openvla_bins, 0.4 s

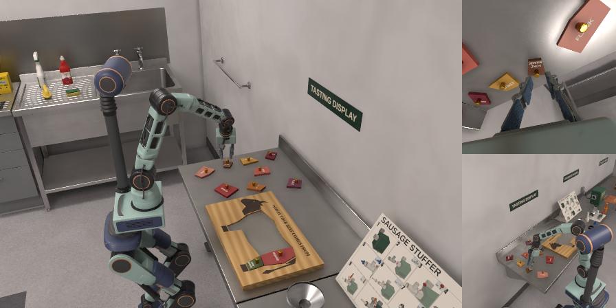R -24 4 2113, 0 61 79, -100 4 -3, 34. Base. Camera 1142, -2 -86 -50

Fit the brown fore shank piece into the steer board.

130 132 134 128 128 128 63 128 128 128
